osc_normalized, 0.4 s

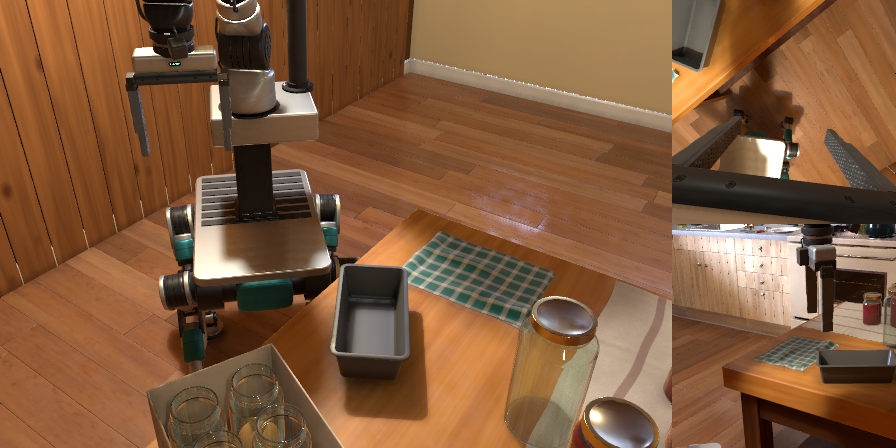R 531 -128 1067, 0 0 -100, 0 -100 0, 128. Camera 1534 -47 1540, -82 15 -55, 17 98 1

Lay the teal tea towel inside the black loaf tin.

[0.050, 0.490, -0.115, 0.000, 0.001, -0.115, -1.00]
